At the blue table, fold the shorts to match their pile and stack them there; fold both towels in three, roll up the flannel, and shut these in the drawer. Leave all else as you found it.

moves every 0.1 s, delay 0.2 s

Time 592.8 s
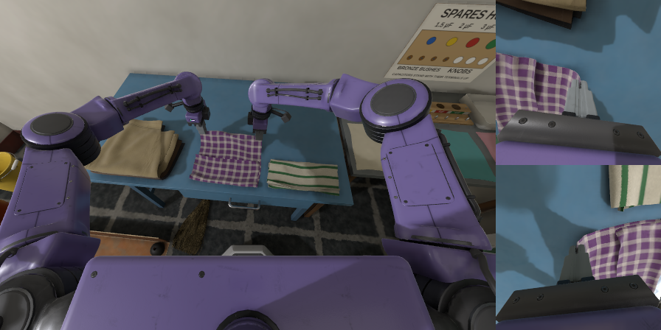C560 R514645366500600501489501401003e567558310 L456645375500600501511499599003e412571306 E500560

R498484478507500499500 L498484477507500499500e472487482
R498485479507500499500 L498485477507500499500e474490482
R498489479508500499500 L498489477508500499500e475495482
R497494479508500499500e504479492 L498494478508500499500
R497497478509500499500 L498497477508500499500
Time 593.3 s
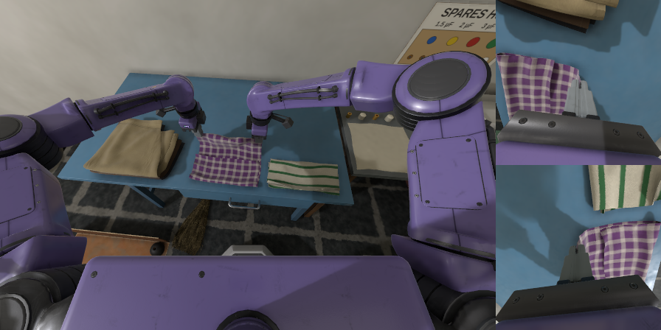C560 R513638357501599512489512401003e571545306 L455638365501599512511488599003e399566299 E500560

R498500478509500499500 L498500477508500499500
R498499479509500499500 L497499477509500499500
R498499479508500499500 L497499477509500499500
R498502479508500499500 L497502477509500499500
R498505480508500499500 L498506478508500499500
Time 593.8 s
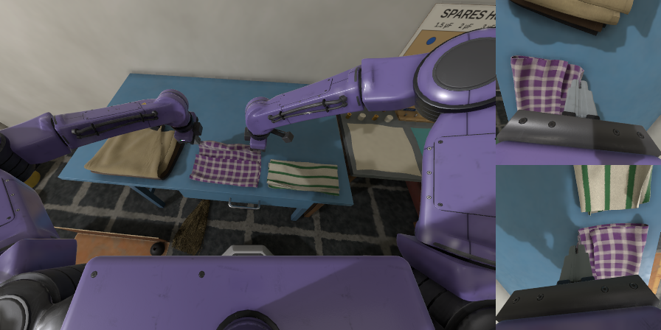C560 R512637348503597525489525404003e571536302 L454637356503597525511475596003e389566291 E500560

R498508480508500499500e485488493 L498508479508500500500
R498508480508500499500e483490493 L498509479508500500500
R498508480508500499500e481490493 L498509479508500499500
R498509480509500499500e478491493 L498509479508500499500
R497512480509500499500 L498512479508500499500
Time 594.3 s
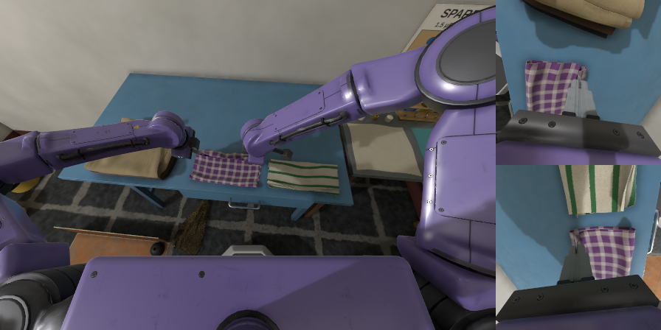C560 R511640340504593536489537408003e566530299 L453640346503593537510463592003e382567283 E500560

R497516480509500499500 L497516479508500499500
R498519481508500499500 L498520480509500499500
R498520482508500499500 L498520480508500499500
R498520484507500499500 L499519482507501499500
R498518487506500500500 L498518485506500499500
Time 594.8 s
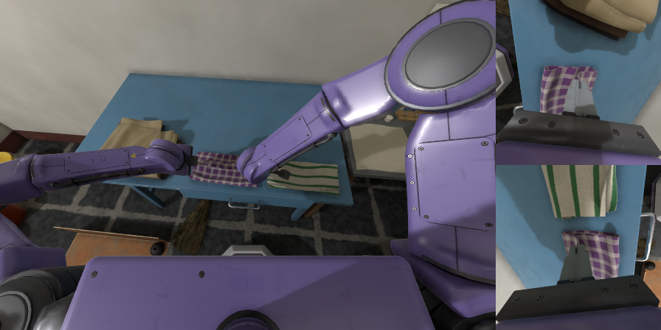C560 R510646331506588548490548413003e555528297 L452646338505588548510452587003e378571276 E500560

R499518489504500500500 L499518488505500500500
R500516491504500500500e492516508 L499517490504500500500
R500512494e497514508 L500511493
Re501509506
hold
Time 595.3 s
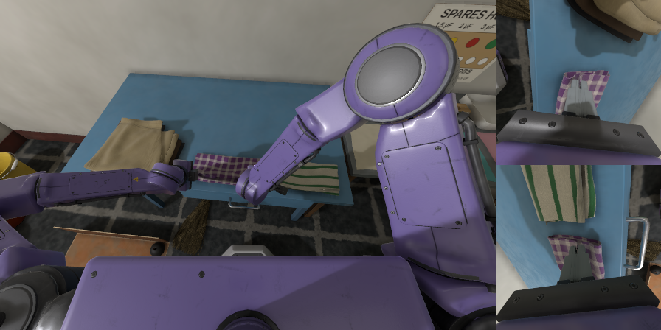C560 R509653326506584554490555417003e546533298 L451653332506584555510445583003e376575273 E500560

hold
hold
hold
R501498502500500500512 L500498503500500500511
R501496505500500500526 L500497506501500500525
R502494507 L500495508
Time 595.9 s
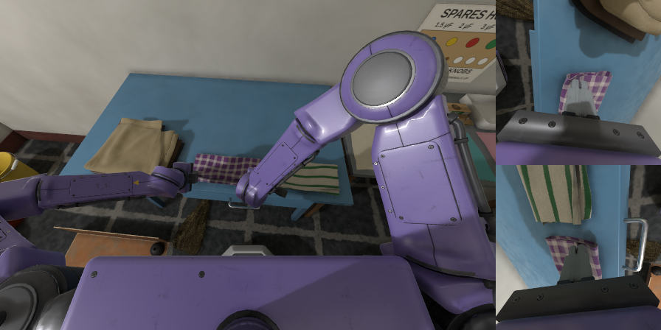C560 R509654326506583555490555417003e546535300 L451654331506583555510445583003e376576272 E500560

R502494507 L500495507500500500526
R501496502494500500500 L500497503494500500500
R500499496487500501500 L500499498486500501500
R499501491481500502500 L500501494481500502500e505493511
R499502490478500503500 L500502492479500502500
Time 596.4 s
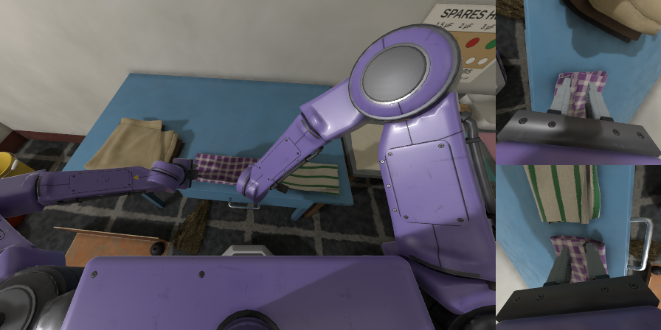C560 R510652328506585553491553416029e548533299 L451653333506585553510447584029e376575273 E500560

R499502489478500503500e530507508 L500502491478500502500
R499502489478500503500e531512510 L499502491478500502500
R498502488480500502500e529516510 L499501489479500502500
R498503487481500502500 L499502487481500502500
R498504486482500502500 L499503485482500502500
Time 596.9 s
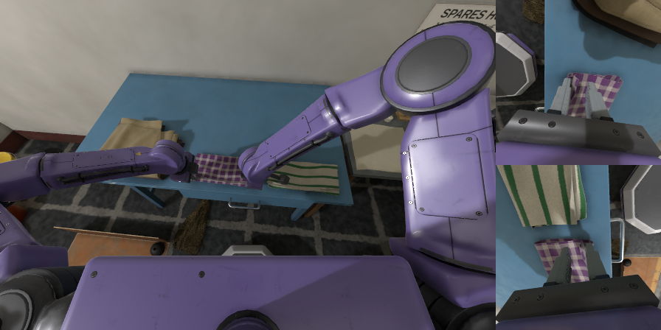C560 R509653323503597524489524404029e559534302 L451654330503597524511476596029e379572279 E500560

R499504484483500502500 L499503485483500502500
R499503483486500501500 L498503483487500502500
R498502481491500501500 L498503481491500501500
R498502479494500501500 L498503478494500501500
R497500478496500501500 L498500478496500500500
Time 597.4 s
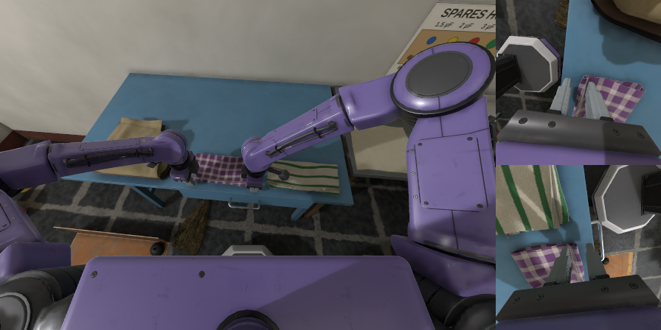C560 R509654317500600500488500401029e568541305 L450654324500600500511500599029e382570283 E500560

R498488485499500500500 L498488484
R499474492501500500500e506481491 L499474493501500500500
R500463498504500499500e510476488 L500463498503500500500e492490487
R501462499504500499500e511476487 L501461499504500500500
R501472499 L500472499
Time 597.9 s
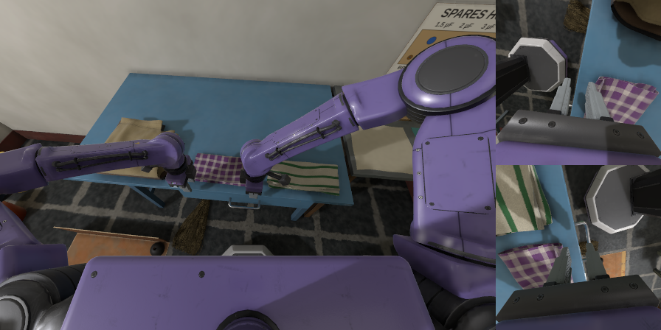C560 R508650310499600497488497401029e569539304 L449650317500600497511503599029e380568280 E500560

hold
hold
L500500501500500500500
hold
R500500500
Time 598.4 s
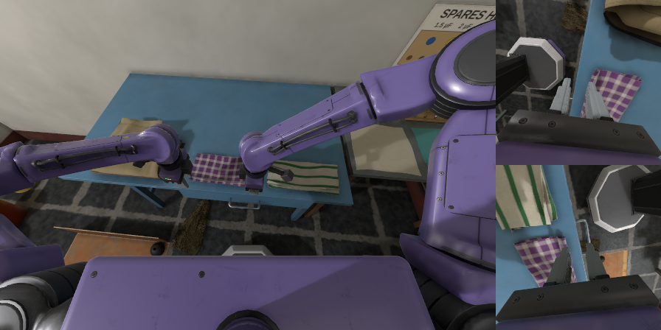C560 R508641310500600500488500401029e572533301 L449642317500600500511500599029e378566277 E500560

B494500499
B483500497
B470500494
B458500491
B448501488
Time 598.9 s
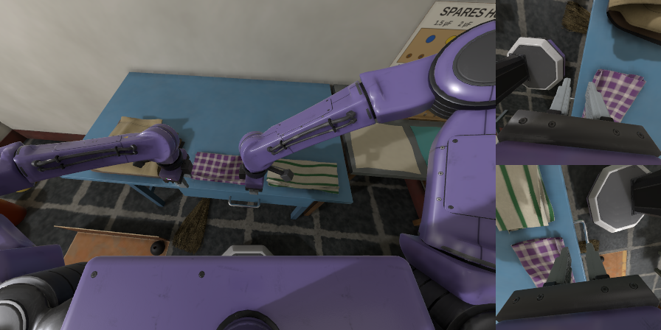C560 R508642310500600499488499401029e572533300 L449642316500600500511500599029e378566277 E500560

B439501487
B433501486
L500500500 B429501487
B428501485
B429501486
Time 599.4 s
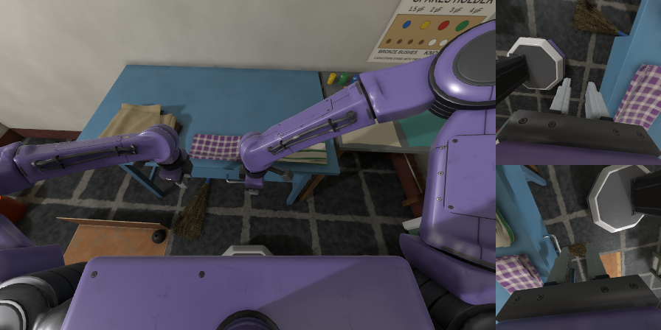C560 R508641310500600500488500401029e571533304 L449642317500600500511500599029e378566280 E500560

B433501487
B439501488
B448501490
B458500492
B470500494
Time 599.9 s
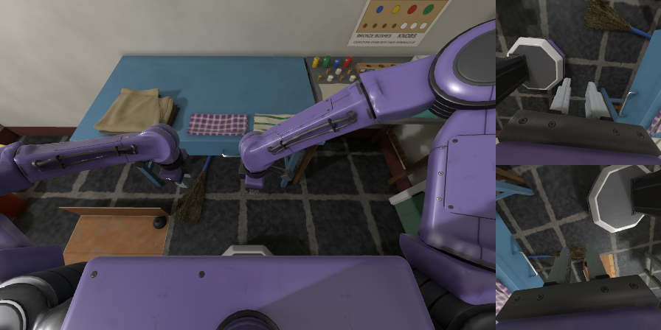C560 R508641311500600500488500401029e571533304 L449641317500600500511500599029e378566280 E500560

B482500497
hold
hold
hold
hold
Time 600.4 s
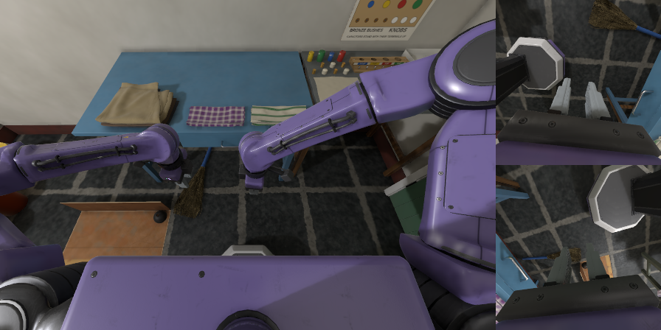C560 R508641311500600500488500401029e572533301 L449641317500600500511500599029e378566278 E500560

hold
hold
hold
hold
R508500509504499500503 L507507511507499500503
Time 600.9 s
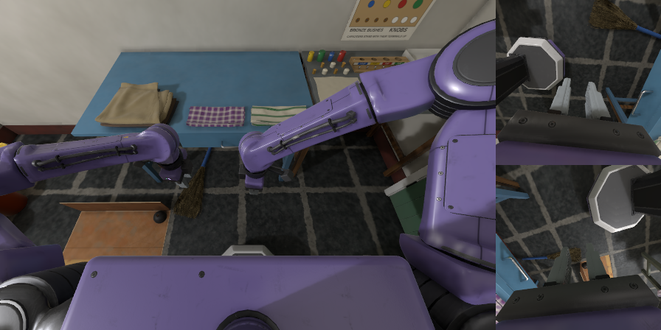C560 R508641311500600500488500401029e572533301 L449642317500600500511500599029e378566278 E500560

R515500518508497500506 L514513520514498499505
R522500525511497500500 L520519528519497499500
R523500528511496500500 L522519531520496499500
R523500528512496499500e512495494 L522520532521496499500
R522500528512496499504 L522519532521496498504
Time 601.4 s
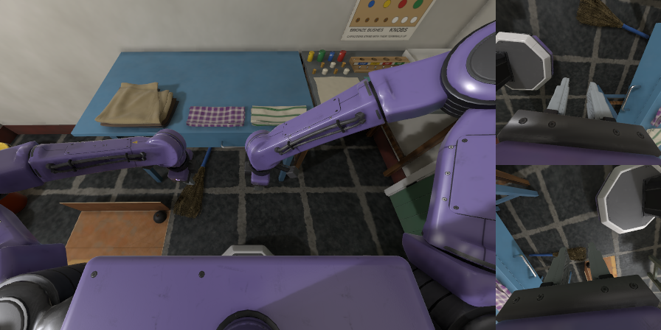C560 R513641316500600509491509401035e574532299 L454646324500599515509485598034e380567280 E500560

R522500528512497499500e507499496 L522519531522497498500e516517519
R523499527512497499500e511496495 L521518531522497498500e518519519
R523499527512496499500 L521518530522497499500e521522520
R523499527512496500504 L521518531521497499500e521523519
R525500526512497500500 L522519531521498499500
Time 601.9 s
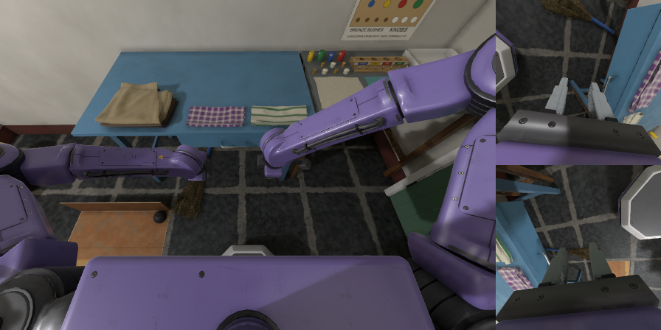C560 R522641328501597526497526403039e579530297 L463654337501590544503456590038e387572289 E500560

R528501523512499500500 L522521531520499499503
R529501520512500500500 L523522531520500499500
R529501520512500500504 L523522530520500500500
R529501520512500500500 L523522530521500500500
R529502520512500500500 L523522530521500500500
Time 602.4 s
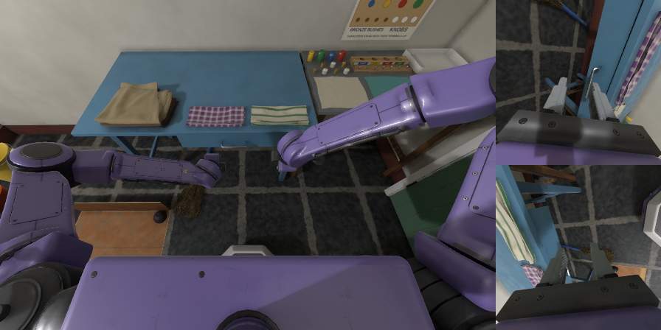C560 R534642338500591542500542409047e586530295 L472663350500574568501432574041e397582297 E500560

R529502520512500499500 L522521530520500500500
R529501520512500499504 L522521529520500500500
R529501520512500500500 L522521529520500500500e544524509
R528501519511501500500 L522521526519500500500e550516511
R520501513508501500500 L516513519514501500500e541507510
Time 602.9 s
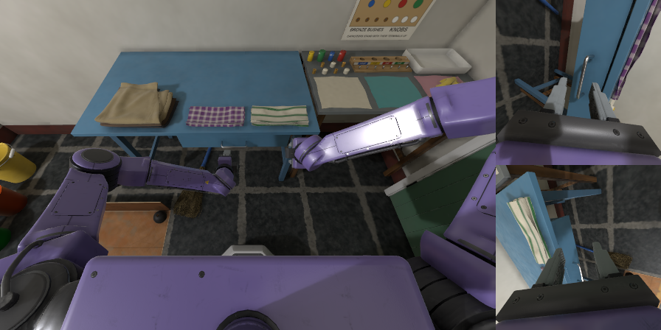C560 R546642347500582557500557418051e595533293 L481672363500551586500414551041e412595302 E500560

R511500507 L509506510
hold
hold
hold
hold
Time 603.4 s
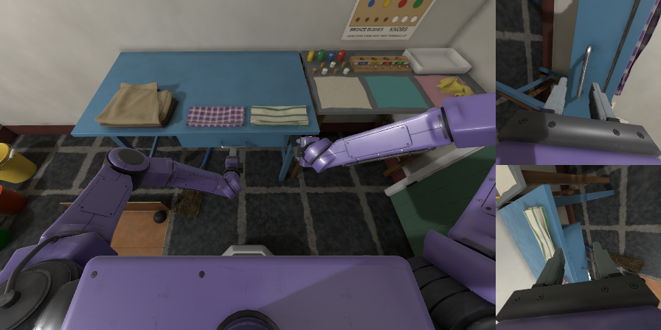C560 R552643351500577564499564423051e602538291 L486676369500537593501407537041e426599305 E500560

hold
hold
L500500500
hold
hold
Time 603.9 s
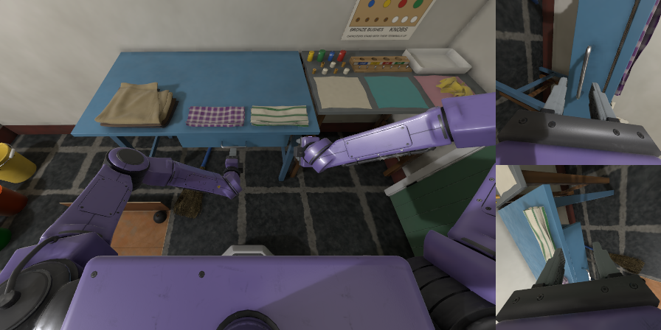C560 R552642351501577564499564423051e602538291 L486676369501537593501407537041e426599305 E500560

hold
L500500507500500500496e506495503
L499501515500500499493e511491506
L499500522e518486509
L499501523e520485509
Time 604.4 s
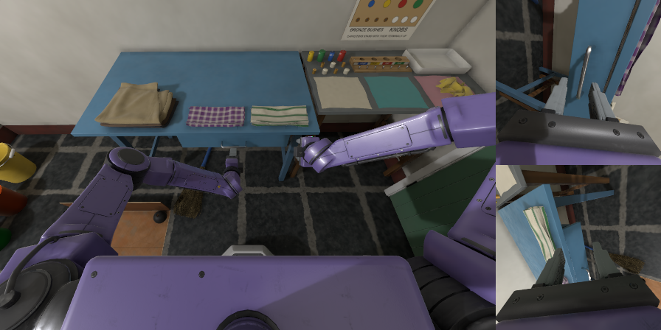C560 R552643351501577564499564423051e602538291 L486677370501537593501407537034e426599305 E500560

L499502522e522487508
L499505521500500500496e523491506
L499507520e523494504
L500507518e523496503
L500505513
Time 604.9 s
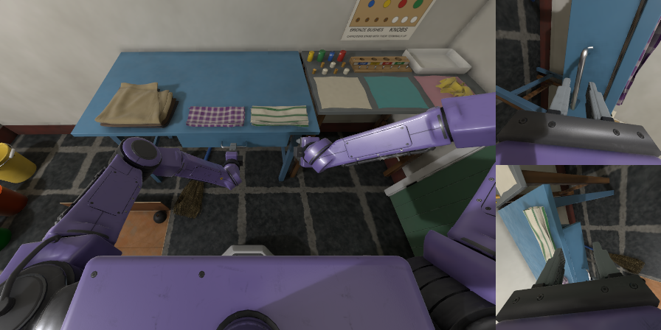C560 R552643351501577564499564423051e602538291 L486678379501537593500407537030e434593308 E500560

hold
hold
L500500499499500500485
hold
hold
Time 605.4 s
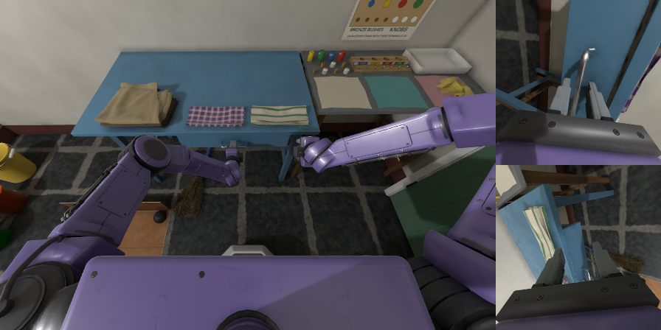C560 R552642351501577564499564423051e602537291 L486679384501537593500407537029e440592309 E500560

hold
L500500500500500500485
hold
hold
hold
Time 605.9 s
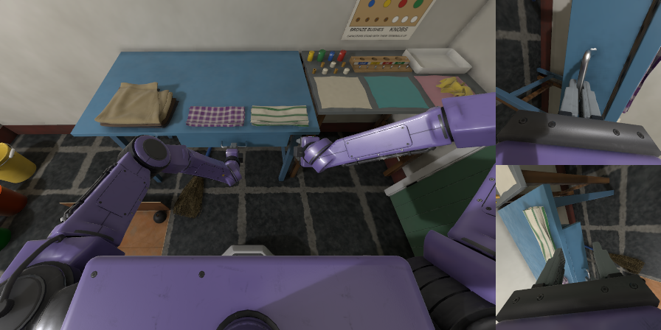C560 R552642351501577564499564423051e602537291 L486680383501538592500408538010e440592309 E500560

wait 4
L500498499
L500498496
L500498493
L500498489
L500498486
L500498483
L500498479
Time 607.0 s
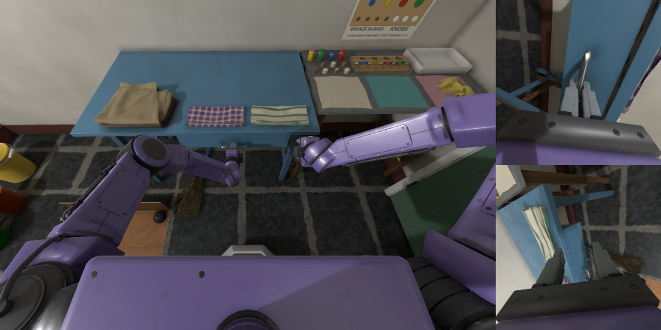C560 R552643350501577564499564423051e602537290 L486680382501538593500407538010e440592308 E500560

L500498474
L500498468
L500498464
L500499463
L500499463
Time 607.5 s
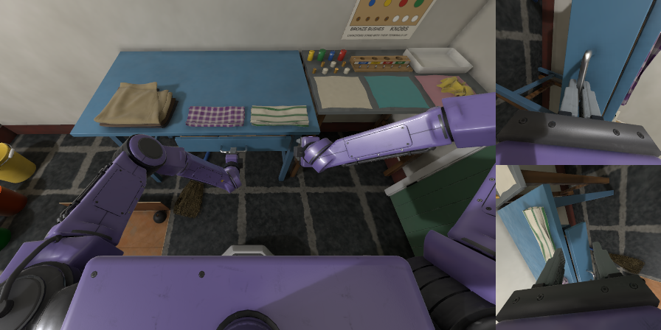C560 R552643350501577564499564423051e602537290 L486680374501538593499407538010e438591308 E500560

L500499464
L500499464
L500499464
L500499463
L500499463
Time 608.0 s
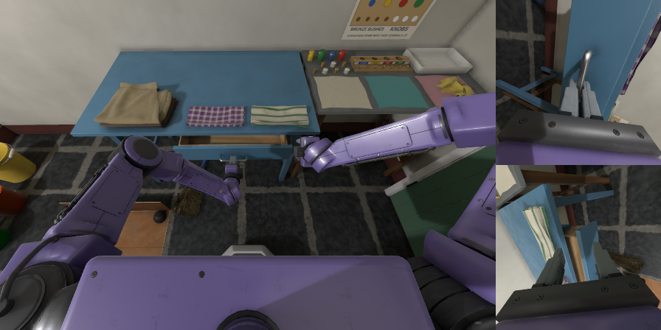C560 R552643351501577564499564423051e602537290 L486680362501538593499407538010e435592308 E500560

L500499463
L500499463
L500499463
L500499463
L500499463
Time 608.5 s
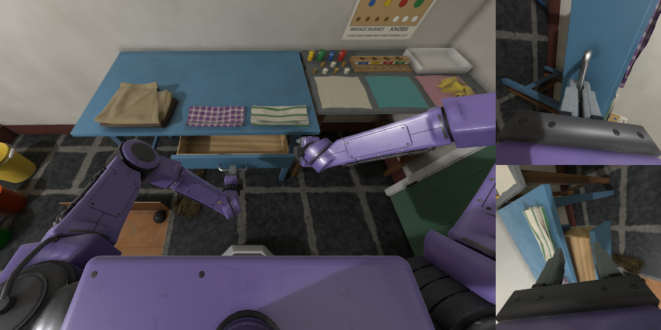C560 R552643351501577564499564423051e602537290 L486680350500537593499407537010e432595307 E500560

L500499463
L500499463
L500499463
L500500463
L499500468
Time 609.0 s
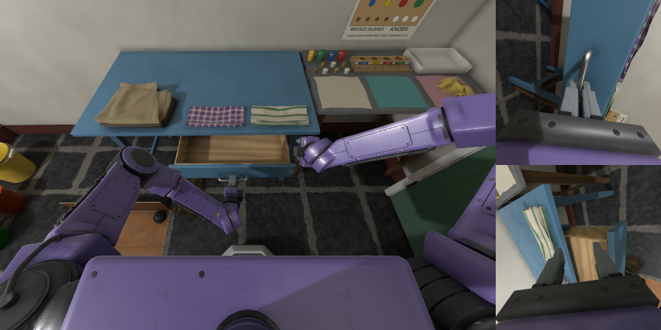C560 R552643351501577564499564423051e602537290 L486680337500537593499407537010e430599305 E500560

L499500477
hold
L499500491
hold
hold
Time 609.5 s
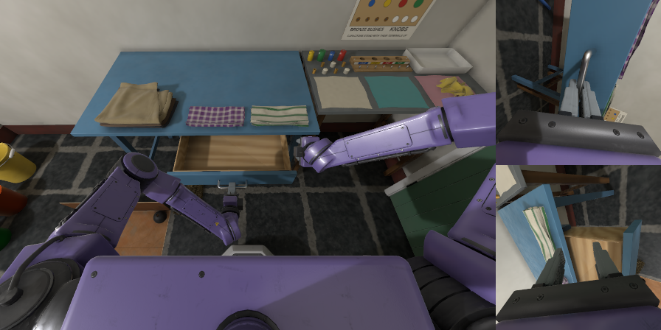C560 R552643351501577564499564423051e602537290 L486680330500537593499407537010e429603303 E500560

L499500491
L499500488
L499499486
L499499485e501504498
L499499485e502502499
L499499485e502502499
L499499484e502503498
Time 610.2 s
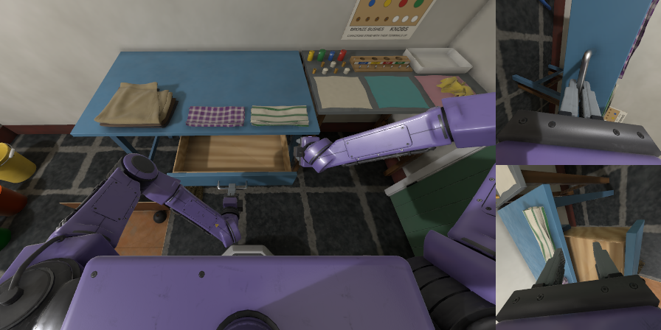C560 R552643351501577564499564423051e602537290 L486680328500537593499407537010e429603303 E500560

L499499484e501504498
L499499484e501504498
L499499485e501504498
L499499485e501504498
L499499485e501504498
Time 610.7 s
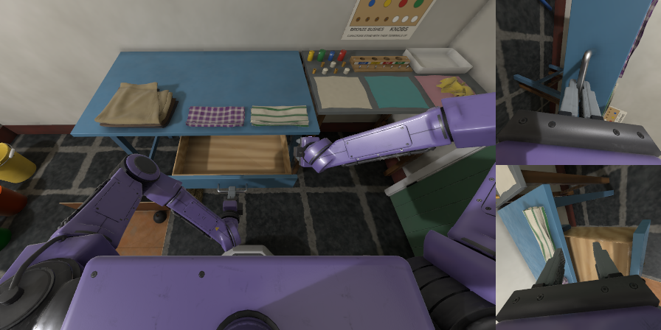C560 R552643351501577564499564423051e602537290 L486680325500537593499407537010e430604303 E500560

L499499484e502504498
L499499484e502504498
L499499484e502504498
L499499485e501504498
L499499485e501504498
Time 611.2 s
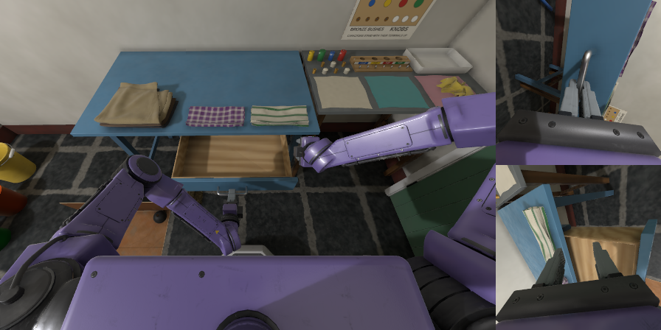C560 R552643351501577564499564423051e602537290 L486680322500537593499407537010e431605302 E500560

L499499485e501504498
L499499485e500505497
L499499485e499506496
L499499484e498507495
L499499484e498507495
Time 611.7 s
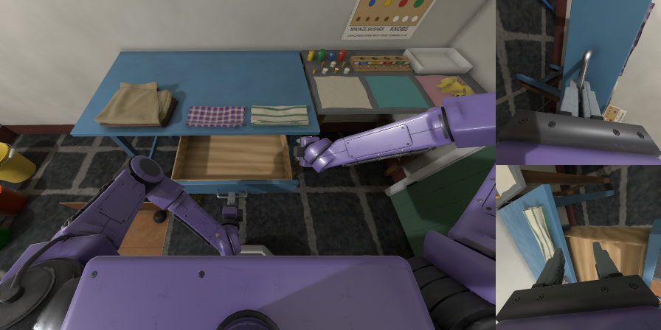C560 R552643351501577564499564423051e602537290 L486680319500537593499407537010e431605302 E500560

L499499484
L499499485
L499499485
L499499485
L499499484
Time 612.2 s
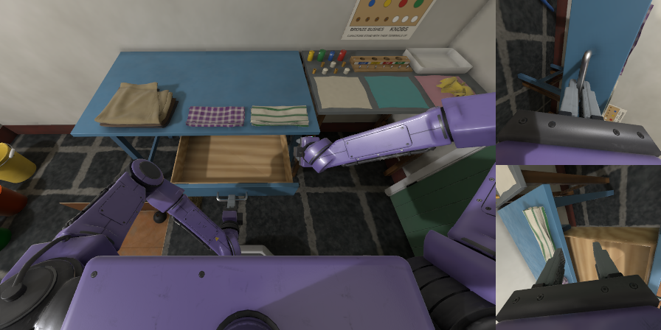C560 R552643351501577564499564423051e602538290 L486680316500537593499407537010e431607301 E500560

L499499484
L499499484
L499499485
L499499485
L499499485
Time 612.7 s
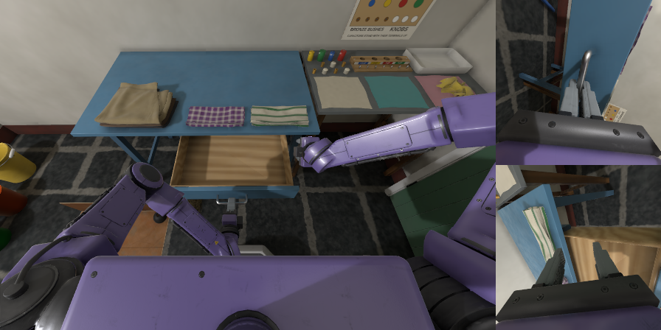C560 R552643351501577564499564423051e602538290 L486680312500537593499407537010e430609300 E500560

L499499485
L498499484
L498499484
L498499484
L498499485
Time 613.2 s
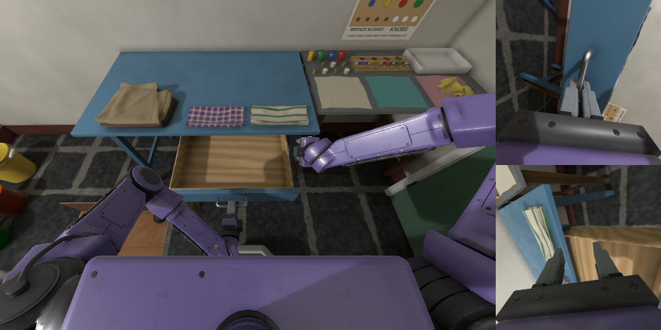C560 R552643351501577564499564423051e602538290 L486680309500537593499407537010e430611298 E500560

L498499485
L498499485
R499499498 L498499484
hold
L498499489
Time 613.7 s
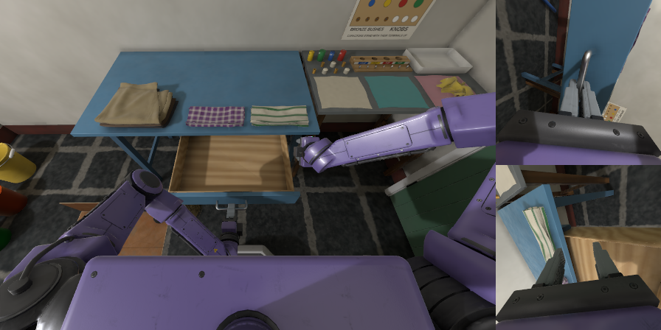C560 R552643351501577564499564423051e602537290 L486680306501537593499407537010e429613296 E500560

hold
hold
L498499493500500501510
L498499493500500501526
L499499496
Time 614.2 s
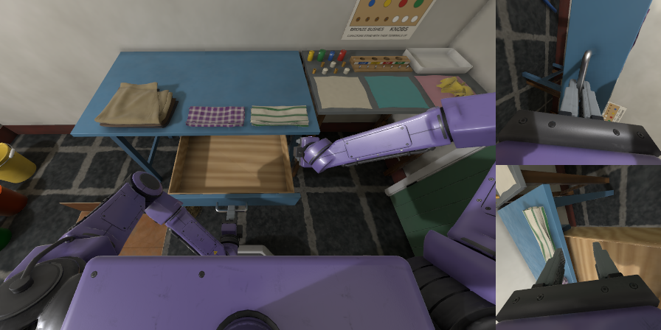C560 R552643351501577564499564423051e602538290 L486680305501537593499407537011e428614296 E500560

hold
L500499497
L500496491
L500494485
L500493483
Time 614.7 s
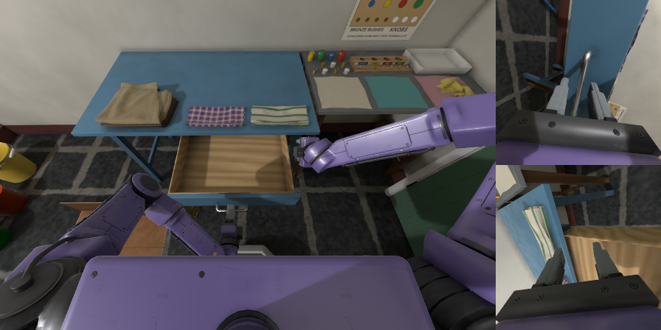C560 R552643351501577564499564423051e602538291 L486680303500537593500407537036e428615295 E500560

L500494483
L499494484499500500500
L497494488493500499500
L494494493486500500500
L491494497480500500500
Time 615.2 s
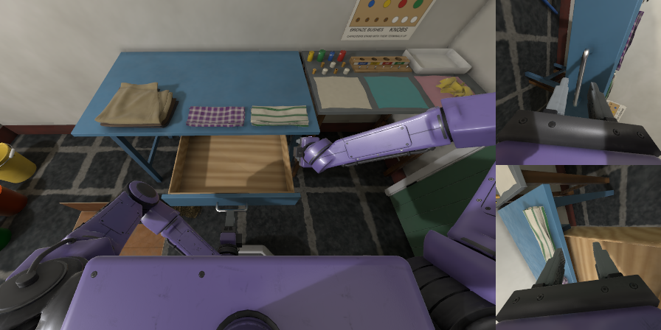C560 R552643351501577564499564423051e602538291 L486677297500538592500408538036e425619291 E500560

L490494499478500500500
L490494498478500500500
L490494497478500500500
L490494496478500501500
R499499500 L490493497478500501500
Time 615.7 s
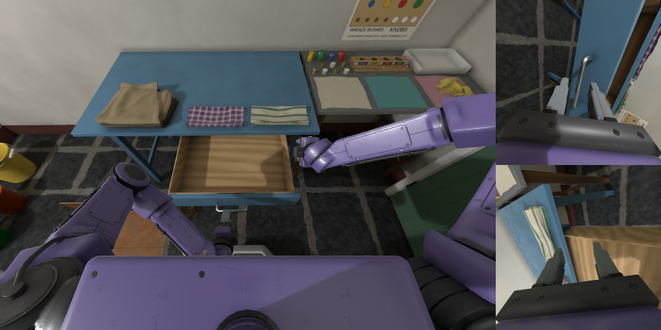C560 R552643351501577564499564423051e602538291 L482674295501563578500422563036e422608299 E500560

R495499501 L490489500478500500500
R490498502 L489485504479500500503
R486498502499499500500 L489481506480500500500
R484497502 L489480507481500500500e467458493
R485498502498499500500 L490480506481499500500
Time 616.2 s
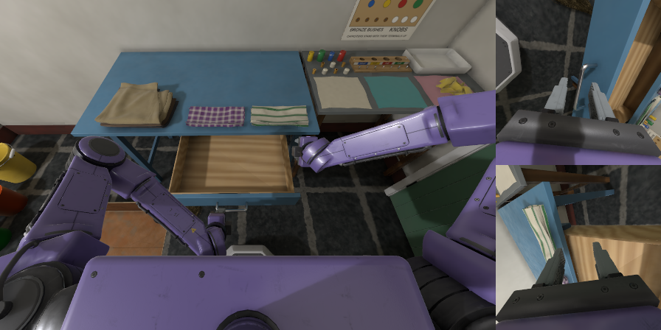C560 R550642351501577564499564423051e601537292 L477670295500584554501446584039e415588306 E500560

R485498502 L490480506481499500500
R485497503 L490480506481500500500
R484497503499500500503 L489480509482500500507
R481497506 L485481520
R477498508499500500505 L479484534496500500509e469484476
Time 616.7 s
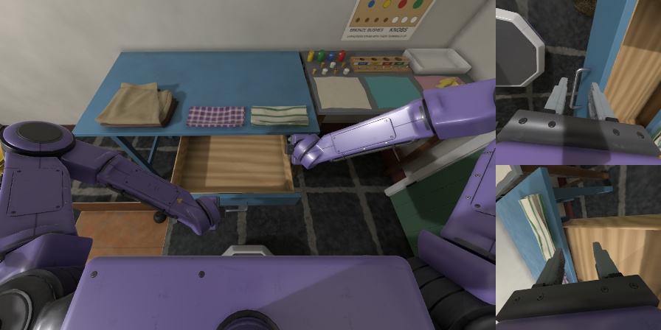C560 R544642352500578563500563422051e595536294 L473662298499596529501471596039e402572302 E500560

R475498511499500500500 L475486544501500500500
R473499511498500500504 L473487548503500500506
R473498511 L473486548504500500500
R474499511499500500504 L473486548504500500506e481496479
R474498511499500500500 L473487547504500500500
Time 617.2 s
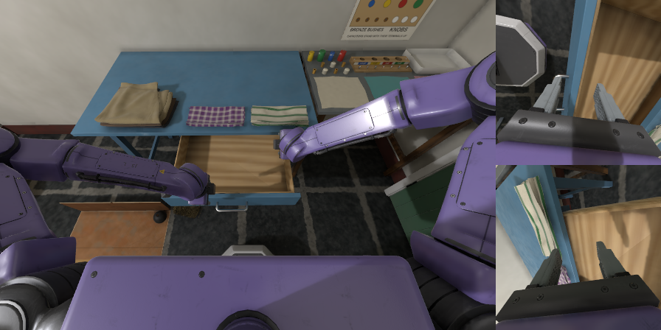C560 R534640356500579561500561421062e587535298 L464655313500597524501476597058e391564292 E500560

R474498511499500500504 L473487548504500500506
R473498511 L473487548504500500500
R473499512499500500504e481506507 L474487549504500500504
R469500518 L477488553507500500500
R466502525499500501505 L479491558510500501505e501503502
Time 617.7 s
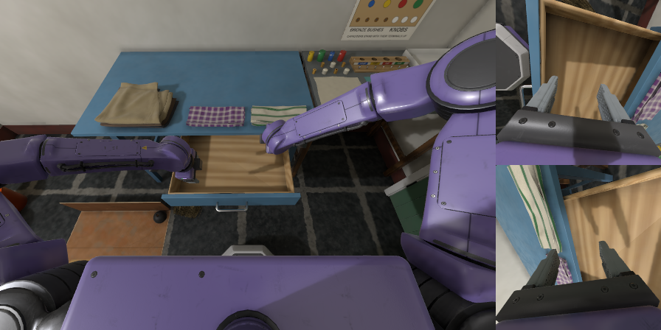C560 R523640361501580560500560420074e576536301 L453649333500596529501471596074e384562285 E500560

R461504530 L481493563513500501500e504504506
R460504532500500500504 L480494564514500501504e506505508
R459504531 L481494565514500500500e507504509
R460503531501500500505 L481493564514500500505e508507511
R460503531 L482493564514500500500
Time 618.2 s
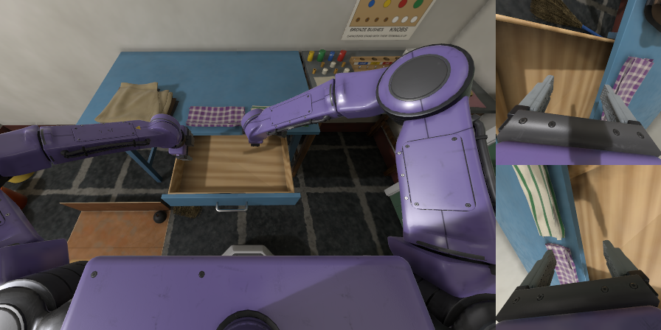C560 R508641372501581559500559419083e564542306 L444645359500590543501457590083e384562285 E500560

R463504531 L483495561513500500500
R474512526500499500500e477534504 L488505548509500500500
R487519522e485533503 L494515532
R497524518e493533503 L499523520
R500525517500500501500e493531502 L501526516
